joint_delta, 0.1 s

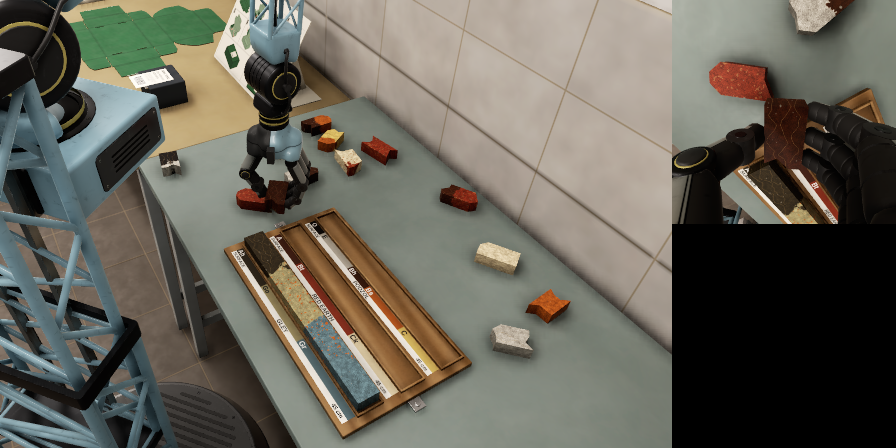R joints 26 54 1 132 9 -6 41, 447 -172 90, 0 1 -100, 27 -96 -1, 39, tips 0 -31 175, 30 31 178, 0 31 178, -30 31 178. Torso joints 781. Base. Camera -418 -575 889, 70 21 -69, 33 -94 4

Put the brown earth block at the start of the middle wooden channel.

R548500477510340491407485t500512497i500493499m500493499r500493499 B500500500
